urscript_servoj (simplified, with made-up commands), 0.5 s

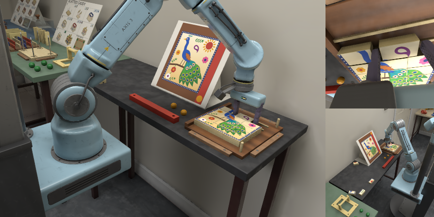R joints 19 35 -18 101 1 53 -59, 497 -273 36, 1 0 -100, 0 -100 0, 64. Torso joints 425. Base. Camera -249 -681 443, 63 64 -45, 73 -68 4
servoj([0.3359, 0.6153, -0.3223, 1.7654, 0.0212, 0.9322, -1.0324])
rq_move(28)
set_torso([0.425])
set_base([0.000, 0.000, 0.0000])

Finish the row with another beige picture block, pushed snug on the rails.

servoj([0.2904, 0.5470, -0.3382, 1.7996, -0.0130, 0.9704, -0.9973])
set_base([0.000, 0.000, -0.0001])
